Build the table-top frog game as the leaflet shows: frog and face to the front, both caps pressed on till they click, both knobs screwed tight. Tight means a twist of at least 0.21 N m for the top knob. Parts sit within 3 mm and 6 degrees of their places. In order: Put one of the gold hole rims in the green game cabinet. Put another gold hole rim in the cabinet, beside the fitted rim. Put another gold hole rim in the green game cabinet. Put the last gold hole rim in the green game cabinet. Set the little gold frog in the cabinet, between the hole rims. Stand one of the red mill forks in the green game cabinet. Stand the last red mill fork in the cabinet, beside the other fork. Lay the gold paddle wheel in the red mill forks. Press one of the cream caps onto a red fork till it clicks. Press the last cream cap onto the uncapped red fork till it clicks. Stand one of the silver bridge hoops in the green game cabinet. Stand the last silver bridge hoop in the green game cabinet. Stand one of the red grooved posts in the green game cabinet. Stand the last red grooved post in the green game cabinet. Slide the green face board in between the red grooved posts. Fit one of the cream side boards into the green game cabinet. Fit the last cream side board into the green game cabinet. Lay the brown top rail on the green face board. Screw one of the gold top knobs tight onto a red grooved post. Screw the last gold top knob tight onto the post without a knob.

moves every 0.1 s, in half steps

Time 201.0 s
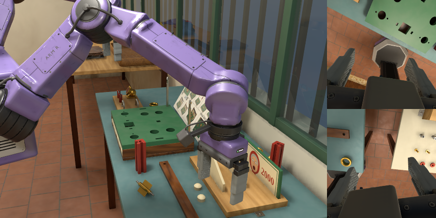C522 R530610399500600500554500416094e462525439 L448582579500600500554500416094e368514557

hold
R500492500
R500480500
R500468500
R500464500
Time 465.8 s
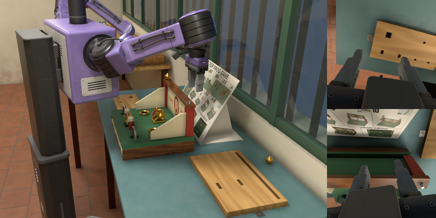C522 R534610561500600500547500412047e523538479 L453624677500600500532500405069e386520667

R569544419498454499503
R572544422500454500500
R574542423500456500500e487548451
R575544426498456499500e488546458
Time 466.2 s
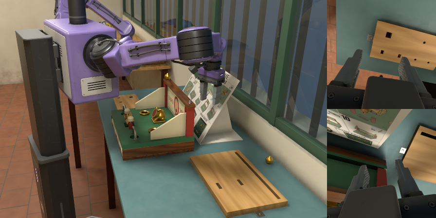C522 R546618546499600501570501429050e520547468 L453624677500600500532500405069e386520667

R578542428498456499500
R581542431498454499500
R583542435500456500503
R585544436501456498500
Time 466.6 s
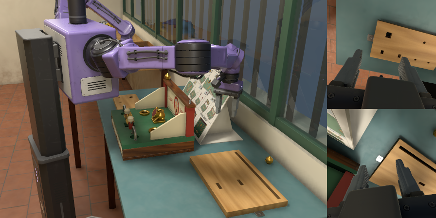C522 R561626534499600500587501451053e519553463 L453624677500600500532500405069e386520667

R587544437501456498500
R589546441499454497500
R592550444499454497500e518524523
R594556445499456497500e519528528
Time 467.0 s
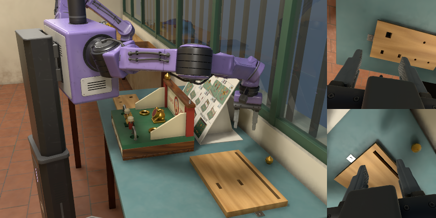C522 R577634523499600500598501478053e521556465 L453624677500600500532500405069e386520667

R594560450501458498500e526532541
R586564457501462498500e527530548
R571562467501468498500e524534549 Le500500500
R548556477499478497500
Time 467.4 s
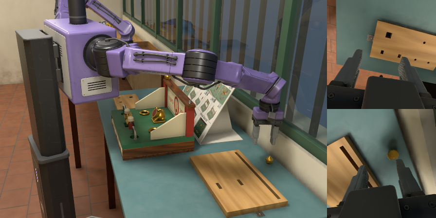C522 R592645514499600500600501502053e525562473 L453624677500600500532500405069e386520667

R528546490499488497500
R513528498
R504512502501498498500
hold
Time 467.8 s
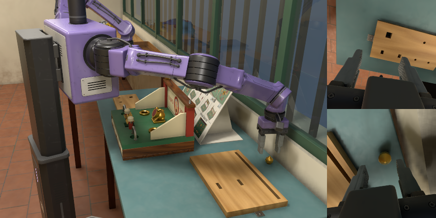C522 R596652512500600500600500508053e527566477 L453624677500600500532500405069e386520667

hold
hold
R500510500500504500500
R500522500500506500500
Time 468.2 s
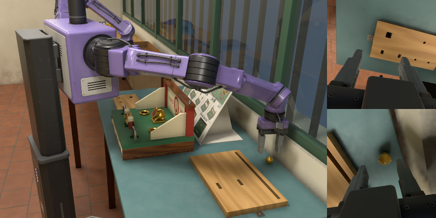C522 R596653512500600500600500507053e527566477 L453624677500600500532500405069e386520667

R499542497500510500500
R499554497501512498500
R501552498
R500540500
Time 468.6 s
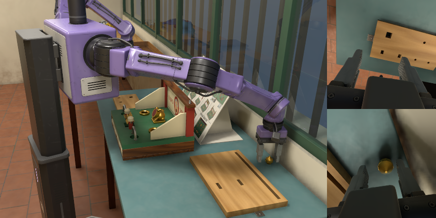C522 R596661512500600500600500501053e527569479 L453624677500600500532500405069e386520667

R500520500498502499500
R498508499
hold
R500500500500500500460
